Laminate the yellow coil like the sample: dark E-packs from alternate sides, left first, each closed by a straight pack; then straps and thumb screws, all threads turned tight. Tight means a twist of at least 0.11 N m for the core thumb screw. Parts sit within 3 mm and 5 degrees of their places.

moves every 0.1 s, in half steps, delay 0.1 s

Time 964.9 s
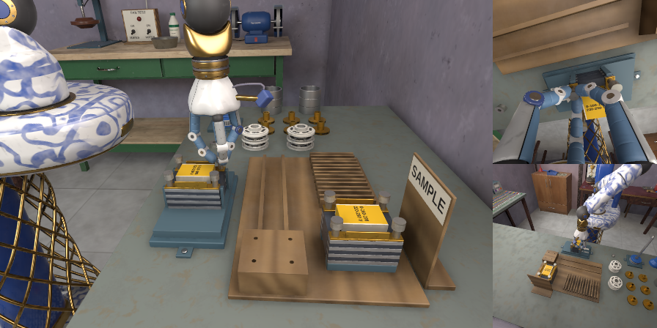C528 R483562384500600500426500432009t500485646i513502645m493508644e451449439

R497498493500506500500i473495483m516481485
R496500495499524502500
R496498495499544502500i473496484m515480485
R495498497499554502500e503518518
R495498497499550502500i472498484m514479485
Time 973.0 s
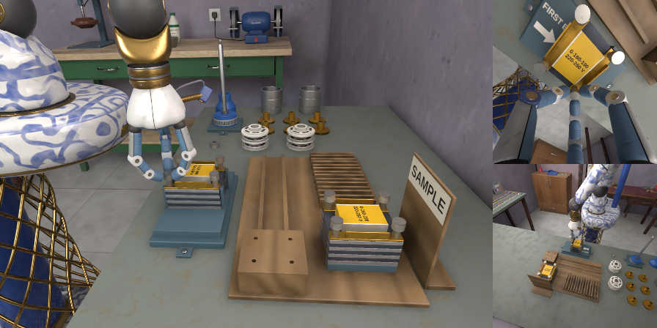C528 R463561369500600500526500403018t500483645i515508646m486508645e444433414

R500500500500442500500t500501501i499499501m500500501
R500500500501468498500t500504500i496498500m503498500
Rt500504500m504498500
R500502500t500505500i495497500m504498500
R500502500499502502500t500499500i496498500m504498500
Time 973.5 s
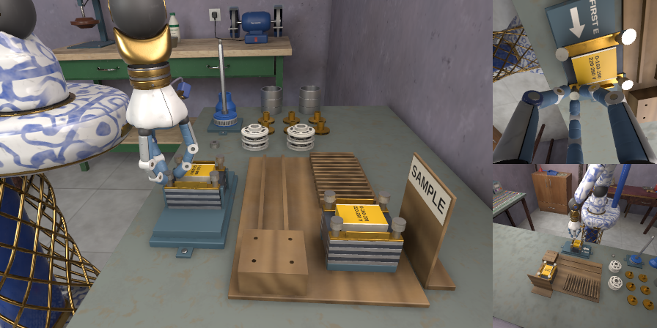C528 R463561369500600501567500425016t500484646i514508647m486508646e442431410

R500502500499506502500t500504498i495497497m505497497
R500502500500512500500t500514492i483490488m516490489
R498500499500526500500t500523486i473484478m526485479
R498500499500546500500t500525485i471483476m528484477
R500498500500564500500m527484478e511512524
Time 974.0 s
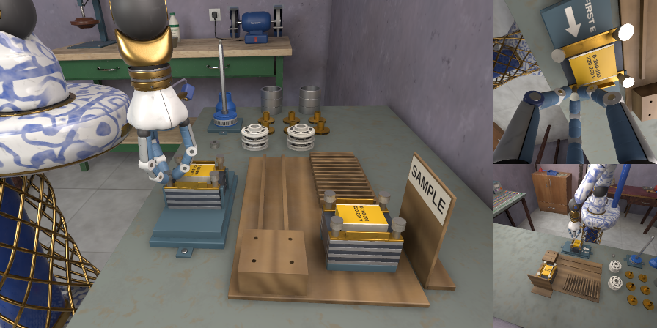C528 R463562369500600500554500416009t500486645i511506645m490506645e444432412

R500498500500572500500t500523486m526483479
R500498500500576500500i470485477
R500498500500576500500
R500498500500572500500e513516529
R500498500500566500500
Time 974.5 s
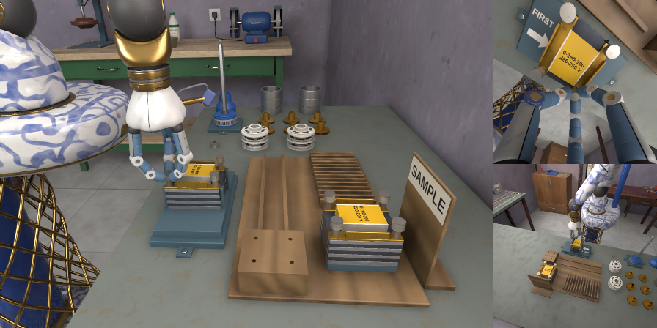C528 R462562369501600501487501401009t500487645i511505645m491507645e447436419

R501498498499550502500
R501498498499536502500
R501498498500518500500
Rm525482479
hold
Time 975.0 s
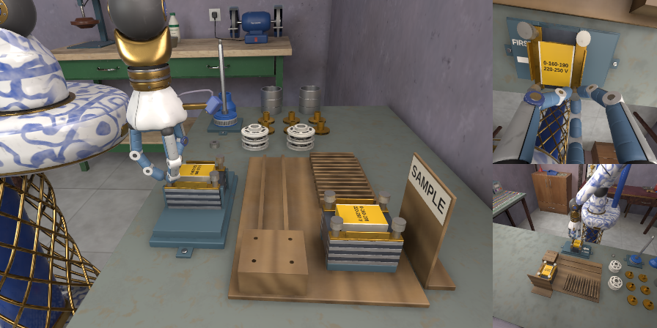C528 R462562370500600500454500411009t500487645i512505645m491507645e448438422

R501498498498500499500
hold
Ri469486476m524481479
Rt500518490i476489483m519486485
R501496498500502500500t500506497i491496496m507495496
R501494498500504500500t500499500i501500500m500501500
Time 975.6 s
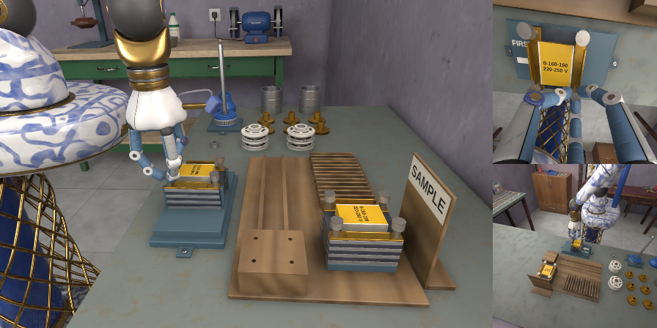C528 R462562369501600500453500412009t500487645i512505645m491507645e448438422

R501494498500504500500t500499500m499501500
R501496498500500500500t500499499i501501499m499501499
R500498500500480500500t500499499i502501499m499500499
R500498500500454500500t500498499i502502500m499501499
R500498500500424500500m499500500
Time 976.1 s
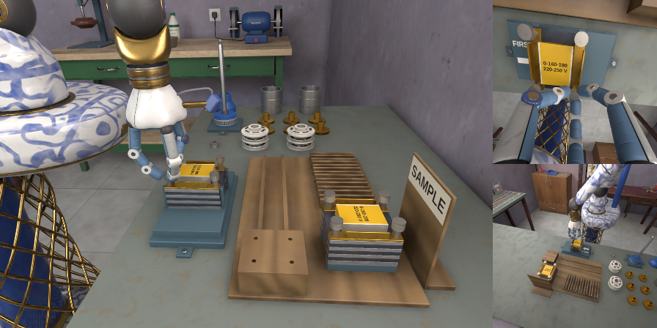C528 R463561369501600500461500408015t500484645i514506645m488509645e447437420

R500500500500400500500t500499500e486482470
R500500500500392500500t500500501i502501501m498501501
R500500500500394500500t500499501i502502501m497501501
R500500500501414498500t500498501m496501501
R500500500501440498500t500501501i498500500m500499501
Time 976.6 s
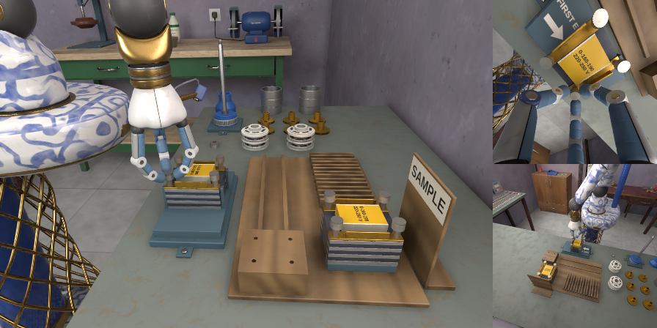C528 R463561369500600500550500413020t500482646i516508646m486510646e443432411

R500500500500468500500t500503501i496499500m502498501e499500497
Ri496498500
R500502500t500505500i496498500m504497500
R500502500500504500500t500505500i496498500m504497500
R500502500t500505498i495497497m505496497
